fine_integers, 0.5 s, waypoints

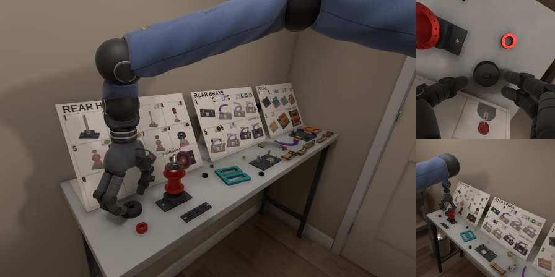R 906 -197 38, 0 0 -100, 4 100 0, 59, tips 0 -41 167, 15 40 169, -15 40 169. Base. Camera 548 162 421, 34 -86 -38, -92 -39 7
90613,-19656,3768,-620,-31400,-61,5885,0,-4142,16736,1517,4009,16865,-1517,3977,16859,0,0,0

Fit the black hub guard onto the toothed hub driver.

89920,-19631,1659,-626,-31390,-85,5878,0,-4170,16692,1517,4041,16873,-1517,4007,16866,-12,5,1
